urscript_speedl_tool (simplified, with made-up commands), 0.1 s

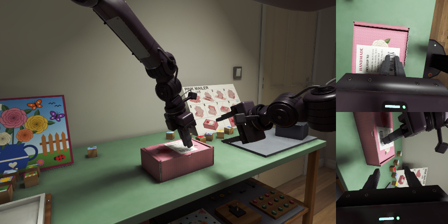R 174 171 616, -48 42 77, -22 -91 36, 60. L 61 230 668, 29 94 19, 53 0 -85, 10. Base. Camera 323, -1 17 99, 100 3 0

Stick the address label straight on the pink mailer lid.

right: speedl(in_tool([-0.001, 0.000, 0.004, 0.00, 0.00, 0.00]), a=5)
right: rq_move(115)
left: speedl(in_tool([-0.023, 0.001, 0.053, 0.00, 0.00, 0.00]), a=5)
left: rq_move(231)
set_base([0.000, 0.000, 0.00])
